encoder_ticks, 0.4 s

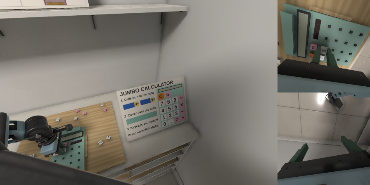R joints -3 28 -50 52 -163 22 -102, 40 -338 445, 1 0 -100, 62 79 0, 110. L joints 59 90 -86 122 -112 58 -19, 262 445 850, 1 -1 -100, -85 -53 0, 19. Torso joints 505. Base. Head 12 41. Camera 113 17 1438, 74 16 -66, 21 -98 0
2015,2370,1476,2643,190,2302,890,110,2721,3067,1066,3432,768,2707,1829,19,505,0,0,2048,2185,2514

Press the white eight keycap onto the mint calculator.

2014,2370,1477,2644,190,2303,891,110,2708,3053,1057,3414,753,2689,1834,0,505,0,0,2048,2185,2514
